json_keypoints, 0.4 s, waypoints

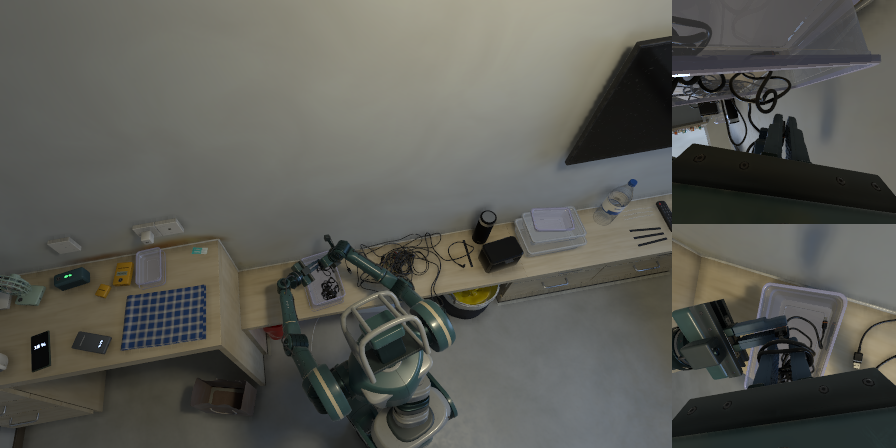R 599 -57 143, 32 35 -88, 22 -93 -29, 16. L 627 -42 123, 22 -93 -29, 92 10 38, 6. Base. Camera -240 236 1998, 46 -21 -86, -52 -85 -7
{"right": {"points": [560.1, -98.5, 249.2, 594.7, -40.0, 148.6, 602.6, -73.6, 138.3]}, "left": {"points": [600.5, 69.4, 158.0, 638.9, -41.1, 128.2, 614.6, -43.7, 118.2]}, "base": [0.0, 0.0, 0.000]}

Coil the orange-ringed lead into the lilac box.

{"right": {"points": [559.3, -98.4, 248.1, 594.7, -43.7, 146.3, 600.9, -69.9, 138.3]}, "left": {"points": [600.6, 69.8, 158.3, 636.6, -41.0, 127.7, 617.8, -43.1, 119.9]}}
